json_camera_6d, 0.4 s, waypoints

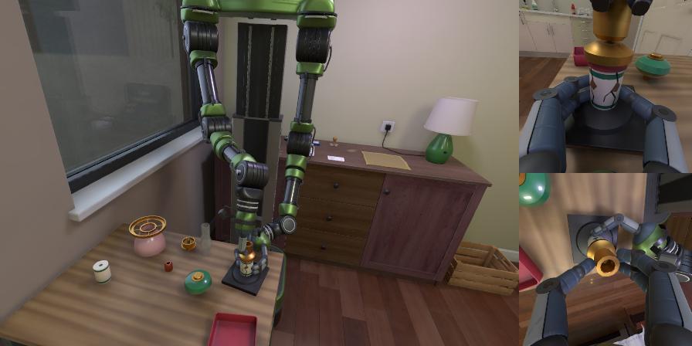R -38 224 788, 0 79 61, 24 -59 77, 31, tips 0 -24 144, 12 24 146, -12 25 147. L -42 305 831, -33 51 -80, -94 -17 28, 33, tips 0 24 144, 12 -26 146, -12 -25 146. Base. Camera 1420, 6 -91 -41
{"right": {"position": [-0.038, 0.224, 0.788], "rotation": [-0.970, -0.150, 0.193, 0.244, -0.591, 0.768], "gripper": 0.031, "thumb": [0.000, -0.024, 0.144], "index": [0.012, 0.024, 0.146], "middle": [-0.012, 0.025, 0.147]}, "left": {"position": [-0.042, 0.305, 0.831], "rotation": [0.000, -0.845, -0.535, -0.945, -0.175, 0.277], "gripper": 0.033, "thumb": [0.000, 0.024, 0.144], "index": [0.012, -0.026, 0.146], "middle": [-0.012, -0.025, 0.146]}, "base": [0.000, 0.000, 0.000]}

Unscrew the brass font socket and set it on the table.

{"right": {"position": [-0.039, 0.225, 0.790], "rotation": [-0.451, -0.394, 0.801, 0.888, -0.291, 0.357], "gripper": 0.042, "thumb": [0.000, -0.030, 0.145], "index": [0.012, 0.028, 0.146], "middle": [-0.012, 0.029, 0.146]}, "left": {"position": [-0.041, 0.312, 0.836], "rotation": [-0.001, -0.834, -0.551, -0.945, -0.179, 0.273], "gripper": 0.018, "thumb": [0.000, 0.002, 0.136], "index": [0.012, -0.006, 0.140], "middle": [-0.012, -0.006, 0.140]}, "base": [0.000, 0.000, 0.000]}
